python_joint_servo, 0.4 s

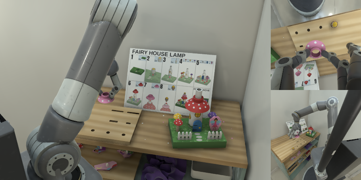R joints 12 30 62 108 -47 69 -68, 454 309 183, -1 4 -100, -35 94 4, 31, tips 0 -29 175, 30 99 175, 0 26 177, -30 98 174. Torso joints 771. Camera -173 -591 828, 57 65 -50, 75 -66 0
arm.servo_j([0.215, 0.519, 1.078, 1.887, -0.821, 1.203, -1.194])
arm.gripper.move(0.031)
arm.move_thumb(0.000, -0.029, 0.175)
arm.move_index(0.030, 0.099, 0.175)
arm.move_middle(0.000, 0.026, 0.177)
arm.move_ring(-0.030, 0.098, 0.174)
torso.move(0.771)

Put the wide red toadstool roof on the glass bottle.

arm.servo_j([0.377, 0.527, 1.045, 1.774, -0.830, 1.316, -1.477])
arm.gripper.move(0.016)
arm.move_thumb(0.000, -0.015, 0.171)
arm.move_index(0.030, 0.095, 0.176)
arm.move_middle(0.000, 0.005, 0.170)
arm.move_ring(-0.030, 0.096, 0.176)
